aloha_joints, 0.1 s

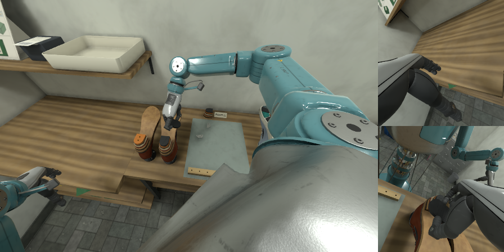R joints 93 59 -97 96 125 -73 -82, 415 -245 223, -1 1 -100, -35 94 1, 20, tips 17 22 107, 17 70 108, 6 45 63. L joints 25 9 -15 120 4 -101 17, 482 183 187, 0 0 -100, -100 0 0, 96, tips 15 12 123, 21 -106 124, 4 -106 125. Torso joints 358. Base. Head -42 49. Camera 109 -52 628, 48 -44 -76, -67 -74 0
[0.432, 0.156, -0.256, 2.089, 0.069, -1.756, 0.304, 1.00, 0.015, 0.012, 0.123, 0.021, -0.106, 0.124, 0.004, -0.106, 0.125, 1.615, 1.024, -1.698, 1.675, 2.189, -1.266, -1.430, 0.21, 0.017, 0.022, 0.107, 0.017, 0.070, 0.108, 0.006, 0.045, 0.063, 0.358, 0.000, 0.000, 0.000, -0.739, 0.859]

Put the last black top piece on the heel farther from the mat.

[0.430, 0.156, -0.256, 2.088, 0.069, -1.753, 0.304, 1.00, 0.015, 0.012, 0.123, 0.021, -0.106, 0.124, 0.004, -0.106, 0.125, 1.636, 1.022, -1.729, 1.737, 2.116, -1.021, -1.097, 0.05, 0.017, 0.031, 0.104, 0.019, 0.060, 0.104, 0.006, 0.045, 0.063, 0.358, 0.000, 0.000, 0.000, -0.737, 0.859]
